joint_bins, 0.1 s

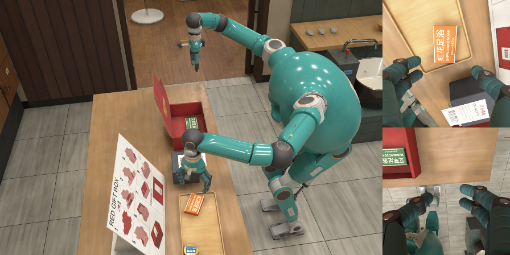R joints 118 75 -52 102 108 -115 150, 480 -240 232, -1 -2 -100, -1 -100 2, 39, tips 0 -29 145, 12 28 147, -12 27 147. L joints 104 81 -59 75 -86 99 -7, 585 410 116, 1 -1 -100, 89 -45 1, 74, tips 0 47 146, 12 -45 147, -12 -44 146. Torso joints 342. Base. Camera 680 1357 1218, -8 -75 -65, -99 13 -4

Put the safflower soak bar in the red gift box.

128 128 128 128 128 128 128 79 128 128 128 128 128 128 128 128 128 128 128 128 127 128 128 127 147 128 129 128 128 126 128 128 126 128 128 128 128 128
